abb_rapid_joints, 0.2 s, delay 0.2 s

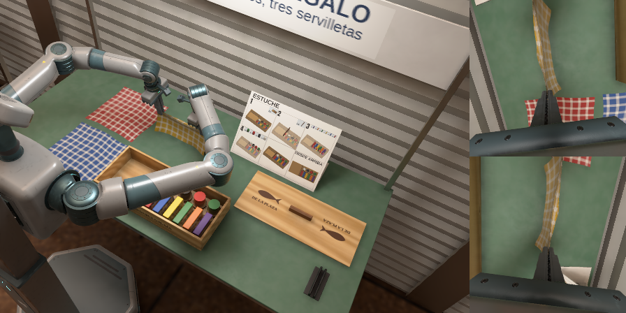R joints 87 41 -81 91 80 -89 -40, 707 -265 121, 18 0 -98, 98 -1 18, 2. L joints 98 7 -100 76 90 -79 -22, 710 -34 121, 18 0 -98, -98 1 -18, 3. Torso joints 691. Base. Camera -308 -882 1390, 59 26 -77, 49 -87 8
T_ROB_R: MoveAbsJ [86.8,41.3,-81.3,91.2,79.8,-89.5,-40.3], vmax, fine, tool0;
T_ROB_R: g_MoveTo 2.4;
T_ROB_L: MoveAbsJ [97.9,7.5,-99.6,75.5,89.8,-79.5,-22.3], vmax, fine, tool0;
T_ROB_L: g_MoveTo 2.6;
Set_torso [690.5];
Set_base [0.0,0.0,0.0];

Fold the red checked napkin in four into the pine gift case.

T_ROB_R: MoveAbsJ [87.4,42.1,-80.9,93.1,74.6,-85.6,-39.0], vmax, fine, tool0;
T_ROB_R: g_MoveTo 3.1;
T_ROB_L: MoveAbsJ [99.9,7.7,-101.2,77.4,84.4,-76.2,-19.4], vmax, fine, tool0;
T_ROB_L: g_MoveTo 3.2;
Set_torso [694.0];
